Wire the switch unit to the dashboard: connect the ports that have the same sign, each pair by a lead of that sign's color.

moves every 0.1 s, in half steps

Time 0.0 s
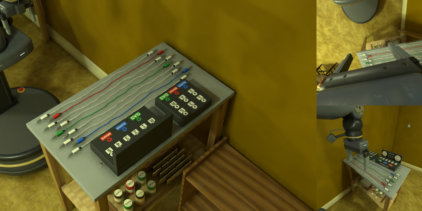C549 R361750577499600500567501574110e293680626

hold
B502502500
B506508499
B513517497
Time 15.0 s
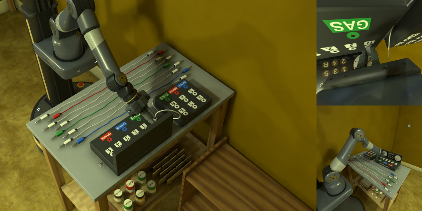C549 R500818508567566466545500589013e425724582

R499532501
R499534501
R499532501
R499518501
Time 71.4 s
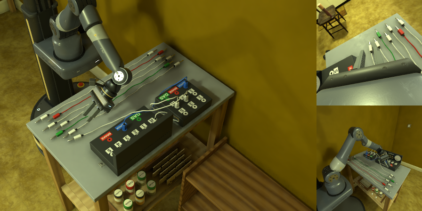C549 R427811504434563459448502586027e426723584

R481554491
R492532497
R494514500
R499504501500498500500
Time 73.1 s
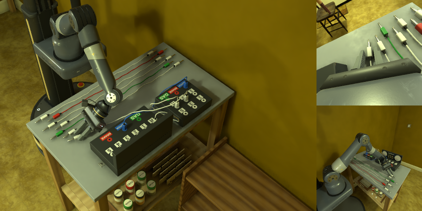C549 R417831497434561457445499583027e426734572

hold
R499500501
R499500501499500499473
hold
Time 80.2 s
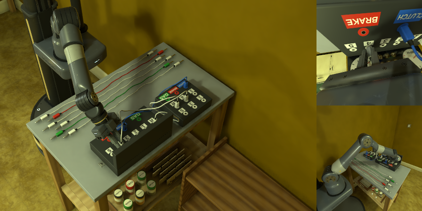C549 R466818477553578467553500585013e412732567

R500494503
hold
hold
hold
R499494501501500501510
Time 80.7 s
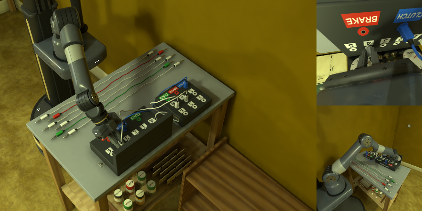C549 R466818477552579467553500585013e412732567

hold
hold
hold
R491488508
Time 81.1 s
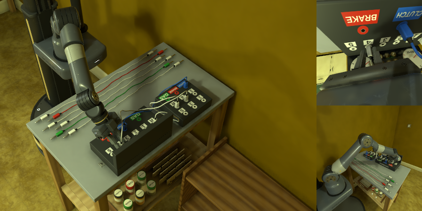C549 R466818477552579468553500585023e412732567

R477466519
R466444531501500499504
R466434545503502500500
R477438557506506500500
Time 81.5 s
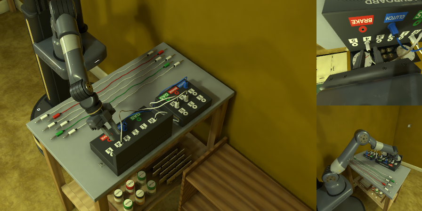C549 R461809482552579468553499585027e408723574

R490450566511508500500
R507466572518514502500
R523480577525520504500
R537490583534524504500
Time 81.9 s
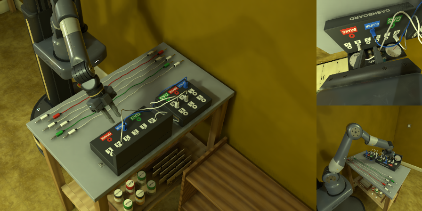C549 R462800498548584473562490578027e407714586

R546498594541530503500
R553500598544534503500
R553500598544534503500
R553502598545534505500
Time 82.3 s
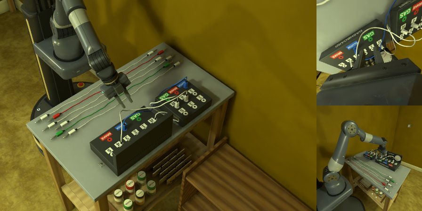C549 R471799516542590487577473558027e412711593

R554500602545534505500
R554498600544534503500
R554500600544534503500
R554502600545536505500
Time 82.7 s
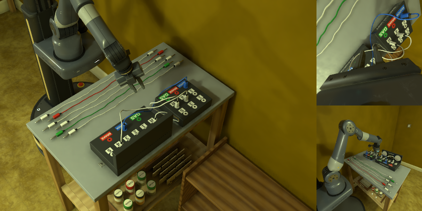C549 R485800540537592509590461521027e417711597

R553500598545534505500
R551500600544534503500
R551500600544534503500
R553500601545536502500
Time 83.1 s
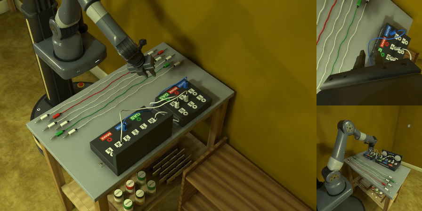C549 R497800562539587529592464484027e421711600

R553500598544534503500
R554498600545534505500
R553500598544534503500
R550506592542534502500
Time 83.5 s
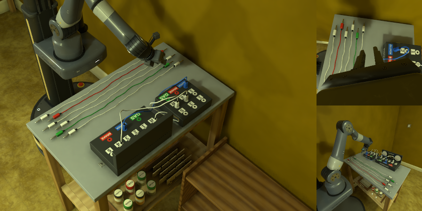C549 R508800583546577544584477451027e426711604

R548514587541532503500
R541528574535528503500
R536544562528522501500
R531556548520516501500
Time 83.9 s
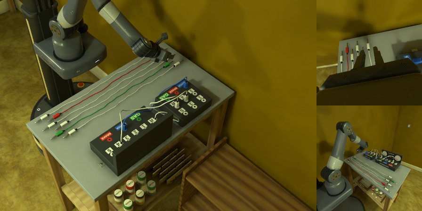C549 R517805598554566552573493432027e432714606

R524568535514512501500
R515564522
R505544512503502500500
R501522504
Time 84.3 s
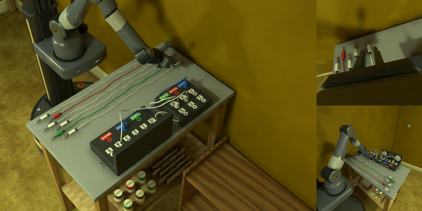C549 R522820605557562554568500427027e440720604

R499506501
hold
hold
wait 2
R499498499
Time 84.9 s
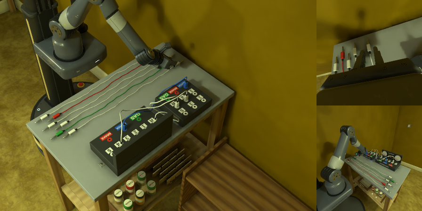C549 R522820606558562554568500427027e440721603

hold
hold
hold
R505512512
R515526522
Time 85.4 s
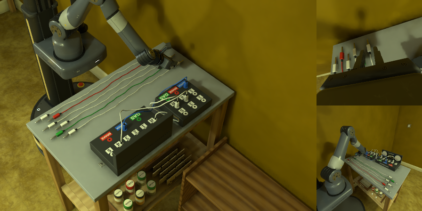C549 R523823607558562554568500427027e441721603

R519532526
R516530523
R512528519
R509526513
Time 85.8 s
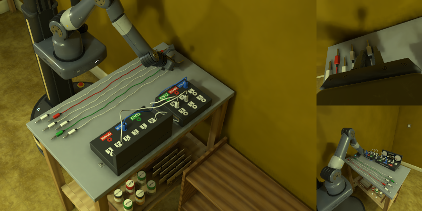C549 R527829612557562554568500427027e447725604

R507520507
R505514506
hold
R499500501
hold
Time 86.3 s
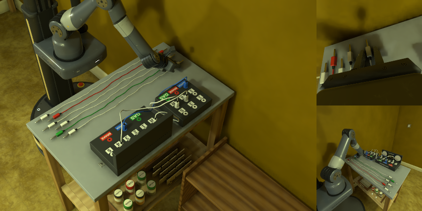C549 R528832613558562554568500427027e449728604

R499500501500500500473
hold
hold
hold
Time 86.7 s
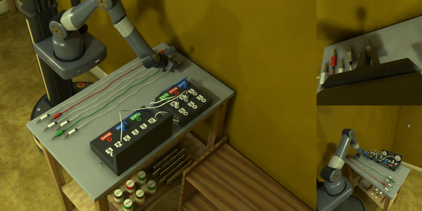C549 R528832613558562554568500427013e449728604

hold
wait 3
R494466497499498499500
R490428493494496500500
R486394491483490502500
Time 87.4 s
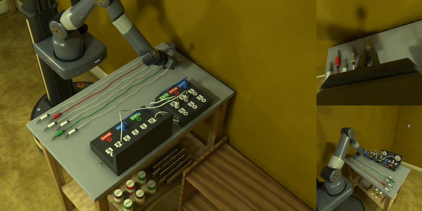C549 R528825612557562553569499428013e445723606

R485380490470482506500
R485382484460474507500
R487396474457472507500
R493410463457474507500
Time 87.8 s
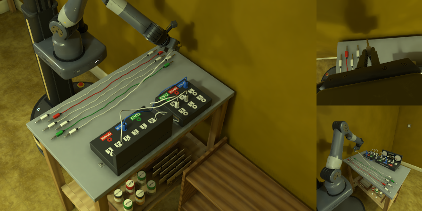C549 R525801608546578543580484443013e432711614

R495418453457474507500
R498432442460476507500
R500444432462476506500
R503458424460476507500
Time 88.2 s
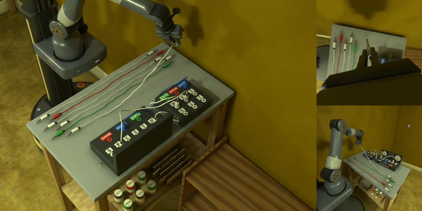C549 R525785596535590525590474465013e430710616

R505470417460476507500
R508480405457474507500
R510486396453472505500
R513490390450470508500
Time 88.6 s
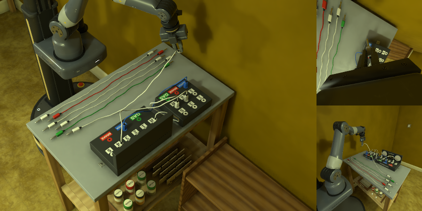C549 R526781579528596505595473488013e435714612

R513492387450470508500
R513494387449470507500
R511494389449470507500
R513494390449470507500
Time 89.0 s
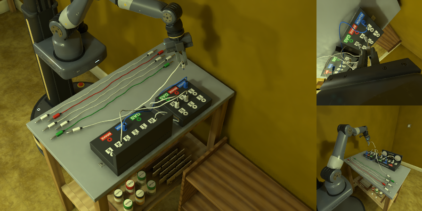C549 R530779551524593471596482523013e440719608

R513494387450470508500
R511500394459474506500
R510512408467480503500
R507536431477486502500
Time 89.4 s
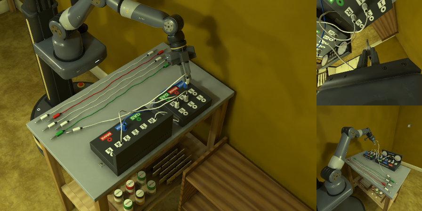C549 R532780529528582450590497544013e444724602

R505560455487492501500
R501584480
R499596496
R499584501
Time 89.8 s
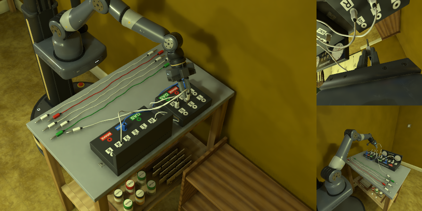C549 R533797523529579446588500547013e447729598

R499562501
R496542501
R496528501
R497512500
